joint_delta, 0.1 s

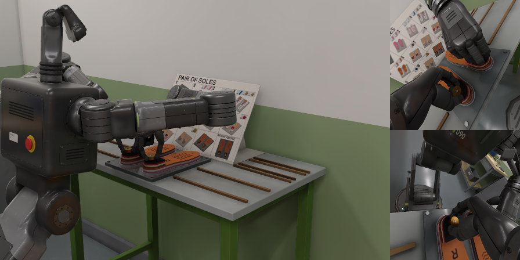R joints 100 36 -96 107 128 -75 -77, 350 -69 66, 0 -1 -100, -78 63 0, 20, tips 15 29 124, 24 62 125, 6 67 125, -10 40 63, -21 39 56. L joints 112 38 -108 142 53 -69 85, 352 60 65, 0 1 -100, -88 47 1, 18, tips 19 -29 124, 25 -64 125, 6 -62 124, -10 -40 61, -20 -39 55. Torso joints 216. Base. Camera -690 -1274 582, 70 67 -26, 69 -72 -1

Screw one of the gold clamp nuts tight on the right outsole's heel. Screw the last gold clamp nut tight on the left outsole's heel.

R508555488559460605646485t503523492i498489496m499488495r500500499l500500498 L515553474476550649273485t499467486i496519493m500515493r500500498l500500498 T501 B500500500
